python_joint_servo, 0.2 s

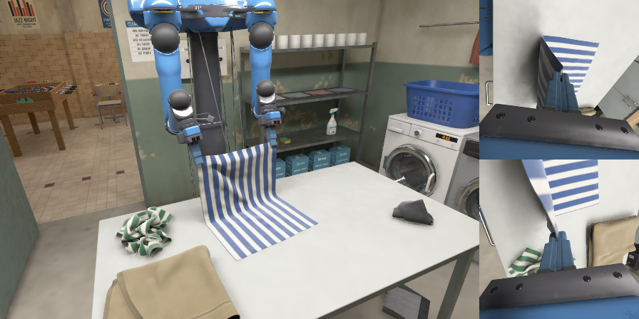R joints 5 -8 135 9 -108 83, 415 -209 1086, 33 12 -94, 94 10 34, 2. L joints -23 -13 139 -6 -107 -61, 372 117 1086, 34 -4 -94, 93 16 33, 2. Torso joints 835. Base. Camera 1320 -423 1476, -85 35 -39, 39 92 -3
right.servo_j([0.081, -0.142, 2.355, 0.159, -1.884, 1.442])
right.gripper.move(0.002)
left.servo_j([-0.402, -0.229, 2.433, -0.106, -1.861, -1.060])
left.gripper.move(0.002)
torso.move(0.835)
base.move(0.000, 0.000, 0.000)

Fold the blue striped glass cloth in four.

right.servo_j([0.080, -0.141, 2.355, 0.159, -1.884, 1.443])
right.gripper.move(0.000)
left.servo_j([-0.401, -0.229, 2.433, -0.106, -1.861, -1.061])
left.gripper.move(0.000)
